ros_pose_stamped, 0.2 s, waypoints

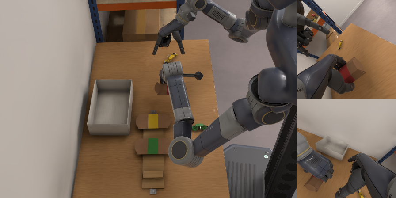R 439 -189 929, -5 38 -92, 98 18 1, 72, tips 15 -13 123, 15 105 124, 7 43 74, -10 40 66, -21 39 60. L 409 -84 817, 9 6 -99, -14 99 5, 47, tips 16 -12 124, 21 -75 125, 4 -73 124, -13 -77 121, -28 -77 109. Base. Camera 249 951 1993, 16 -63 -76, -98 -19 -5
right_pose: {position: {x: 0.4389, y: -0.1887, z: 0.9287}, orientation: {x: -0.628, y: -0.754, z: -0.130, w: 0.144}}
right_gripper: {position: 0.0719}
right_thumb: {thumb_x: 0.0147, thumb_y: -0.0128, thumb_z: 0.1226}
right_index: {index_x: 0.0146, index_y: 0.1052, index_z: 0.1238}
right_middle: {middle_x: 0.0066, middle_y: 0.0431, middle_z: 0.0738}
right_ring: {ring_x: -0.0095, ring_y: 0.0399, ring_z: 0.0657}
right_little: {little_x: -0.0210, little_y: 0.0391, little_z: 0.0596}
left_pose: {position: {x: 0.4095, y: -0.0839, z: 0.8167}, orientation: {x: -0.070, y: 0.996, z: 0.028, w: 0.046}}
left_gripper: {position: 0.0475}
left_thumb: {thumb_x: 0.0156, thumb_y: -0.0118, thumb_z: 0.1245}
left_index: {index_x: 0.0212, index_y: -0.0751, index_z: 0.1252}
left_middle: {middle_x: 0.0040, middle_y: -0.0734, middle_z: 0.1239}
left_ring: {ring_x: -0.0130, ring_y: -0.0765, ring_z: 0.1214}
left_little: {little_x: -0.0280, little_y: -0.0766, little_z: 0.1089}
base: {forward: 0.0000, left: 0.0000, turn_left: 0.000}

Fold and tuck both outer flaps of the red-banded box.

right_pose: {position: {x: 0.4232, y: -0.2139, z: 0.9028}, orientation: {x: -0.639, y: -0.767, z: -0.042, w: 0.046}}
right_gripper: {position: 0.0722}
right_thumb: {thumb_x: 0.0148, thumb_y: -0.0129, thumb_z: 0.1226}
right_index: {index_x: 0.0147, index_y: 0.1056, index_z: 0.1237}
right_middle: {middle_x: 0.0066, middle_y: 0.0436, middle_z: 0.0737}
right_little: {little_x: -0.0207, little_y: 0.0391, little_z: 0.0596}
left_pose: {position: {x: 0.4044, y: -0.0875, z: 0.7791}, orientation: {x: -0.069, y: 0.995, z: 0.058, w: 0.043}}
left_gripper: {position: 0.0323}
left_thumb: {thumb_x: 0.0148, thumb_y: -0.0312, thumb_z: 0.1214}
left_index: {index_x: 0.0218, index_y: -0.0653, index_z: 0.1240}
left_middle: {middle_x: 0.0040, middle_y: -0.0707, middle_z: 0.1231}
left_ring: {ring_x: -0.0130, ring_y: -0.0738, ring_z: 0.1209}
left_little: {little_x: -0.0272, little_y: -0.0740, little_z: 0.1090}
